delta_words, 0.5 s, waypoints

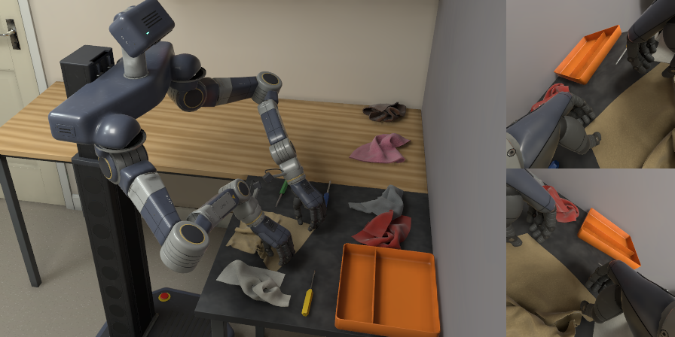R 56 1100 1265, 4 100 4, 93 -3 -36, 26, tips 15 26 124, 21 68 125, 4 67 125, -13 68 121, -27 70 109. L 149 1101 1408, -2 100 -5, -74 2 68, 26, tips 16 -26 124, 21 -68 125, 4 -67 126, -12 -68 122, -28 -69 110. Base. Camera 1129, -1 54 84, 100 1 0

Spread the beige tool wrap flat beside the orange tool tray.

R down 3 near 1 tipaway 0 open 1t500500500i500500500m500499500r500500500l500501500 L down 4 away 1 tipaway 0 open 1t500501500i500500500m500499500r500500500l500500500 B500500500
